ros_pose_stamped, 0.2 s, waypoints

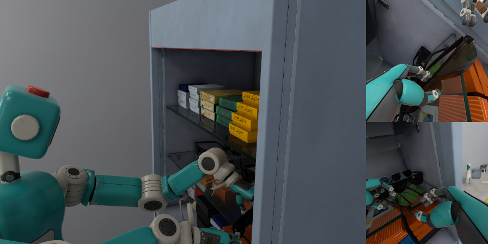R 449 187 36, 15 92 -38, 99 -16 0, 14, tips 10 19 82, 16 43 83, 4 43 83, -7 26 44, -14 25 39. L 471 298 30, 27 4 -96, -95 15 -26, 18, tips 10 -17 82, 16 -45 83, 4 -45 83, -6 -26 42, -14 -26 38. Camera 624 -417 435, -42 88 -23, 90 43 0
right_pose: {position: {x: 0.4491, y: 0.1865, z: 0.0362}, orientation: {x: -0.630, y: -0.539, z: -0.426, w: 0.361}}
right_gripper: {position: 0.0145}
right_thumb: {thumb_x: 0.0100, thumb_y: 0.0189, thumb_z: 0.0821}
right_index: {index_x: 0.0155, index_y: 0.0433, index_z: 0.0827}
right_middle: {middle_x: 0.0042, middle_y: 0.0433, middle_z: 0.0827}
right_ring: {ring_x: -0.0067, ring_y: 0.0261, ring_z: 0.0439}
right_little: {little_x: -0.0145, little_y: 0.0253, little_z: 0.0389}
left_pose: {position: {x: 0.4706, y: 0.2979, z: 0.0305}, orientation: {x: -0.647, y: 0.751, z: -0.074, w: 0.114}}
left_gripper: {position: 0.0184}
left_thumb: {thumb_x: 0.0103, thumb_y: -0.0166, thumb_z: 0.0824}
left_index: {index_x: 0.0155, index_y: -0.0449, index_z: 0.0826}
left_middle: {middle_x: 0.0036, middle_y: -0.0449, middle_z: 0.0830}
left_ring: {ring_x: -0.0063, ring_y: -0.0265, ring_z: 0.0421}
left_little: {little_x: -0.0141, little_y: -0.0258, little_z: 0.0382}

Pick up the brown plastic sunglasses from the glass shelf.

right_pose: {position: {x: 0.4497, y: 0.1865, z: 0.0369}, orientation: {x: -0.629, y: -0.541, z: -0.425, w: 0.361}}
right_gripper: {position: 0.0142}
right_thumb: {thumb_x: 0.0100, thumb_y: 0.0190, thumb_z: 0.0821}
right_index: {index_x: 0.0160, index_y: 0.0436, index_z: 0.0829}
right_middle: {middle_x: 0.0042, middle_y: 0.0441, middle_z: 0.0829}
right_ring: {ring_x: -0.0067, ring_y: 0.0261, ring_z: 0.0440}
right_little: {little_x: -0.0142, little_y: 0.0253, little_z: 0.0396}
left_pose: {position: {x: 0.4697, y: 0.2978, z: 0.0353}, orientation: {x: -0.642, y: 0.752, z: -0.091, w: 0.118}}
left_gripper: {position: 0.0190}
left_thumb: {thumb_x: 0.0103, thumb_y: -0.0164, thumb_z: 0.0825}
left_index: {index_x: 0.0155, index_y: -0.0455, index_z: 0.0831}
left_middle: {middle_x: 0.0036, middle_y: -0.0447, middle_z: 0.0830}
left_ring: {ring_x: -0.0064, ring_y: -0.0266, ring_z: 0.0421}
left_little: {little_x: -0.0138, little_y: -0.0258, little_z: 0.0385}
